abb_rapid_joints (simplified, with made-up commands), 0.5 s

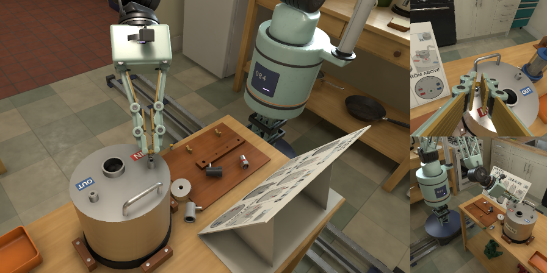R joints 2 38 115 -87 -43 36, 849 207 272, 39 67 -64, 86 -50 0, 9. Torso joints 148. Camera 1094 581 720, -54 -49 -69, -73 68 9
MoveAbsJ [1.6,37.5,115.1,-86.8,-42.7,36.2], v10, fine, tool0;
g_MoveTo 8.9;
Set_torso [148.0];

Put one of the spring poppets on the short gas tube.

MoveAbsJ [1.7,38.5,114.5,-88.3,-42.9,38.2], v30, fine, tool0;
g_MoveTo 0.2;
